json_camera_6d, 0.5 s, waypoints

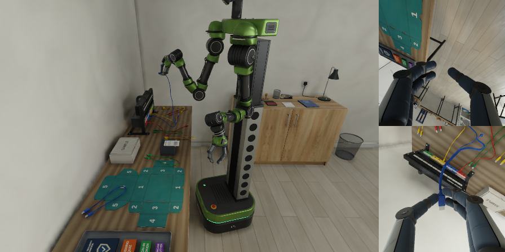R -224 -439 1717, -44 63 64, 39 78 -49, 7, tips 0 -14 144, 12 9 146, -12 11 146. L 146 194 1169, -24 97 4, 93 22 29, 22, tips 0 20 146, 12 -19 147, -12 -19 147. Base. Camera 1706, -1 -89 -46
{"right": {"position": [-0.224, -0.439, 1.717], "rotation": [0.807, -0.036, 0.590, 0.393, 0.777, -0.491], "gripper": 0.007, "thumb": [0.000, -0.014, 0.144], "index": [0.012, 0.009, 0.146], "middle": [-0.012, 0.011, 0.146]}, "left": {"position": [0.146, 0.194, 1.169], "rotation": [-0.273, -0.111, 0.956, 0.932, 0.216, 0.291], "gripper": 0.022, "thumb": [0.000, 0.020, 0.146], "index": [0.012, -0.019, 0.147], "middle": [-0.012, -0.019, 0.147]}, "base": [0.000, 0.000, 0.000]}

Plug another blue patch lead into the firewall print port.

{"right": {"position": [-0.202, -0.489, 1.842], "rotation": [0.773, 0.136, 0.619, 0.322, 0.757, -0.569], "gripper": 0.000, "thumb": [0.000, -0.002, 0.139], "index": [0.012, -0.001, 0.142], "middle": [-0.012, 0.000, 0.142]}, "left": {"position": [0.146, 0.194, 1.169], "rotation": [-0.273, -0.110, 0.956, 0.932, 0.216, 0.291], "gripper": 0.022, "thumb": [0.000, 0.020, 0.146], "index": [0.012, -0.019, 0.147], "middle": [-0.012, -0.019, 0.147]}, "base": [0.000, 0.000, 0.000]}
